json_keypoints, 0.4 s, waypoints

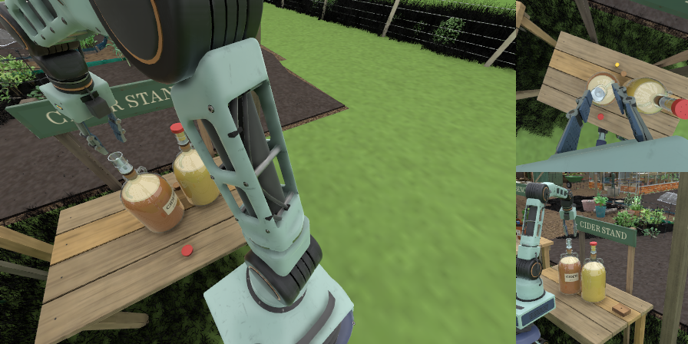R 554 203 442, 27 14 -95, 47 -88 0, 47. Base. Camera -18 90 783, 52 -37 -77, -58 -81 0
{"arm": {"points": [522.0, 185.7, 556.0, 538.3, 232.3, 441.6, 570.2, 172.8, 441.8]}, "base": [0.0, 0.0, 0.000]}

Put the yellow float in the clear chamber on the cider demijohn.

{"arm": {"points": [543.4, 156.2, 559.0, 543.7, 200.4, 442.4, 586.7, 148.4, 442.4]}, "base": [0.0, 0.1, 0.000]}
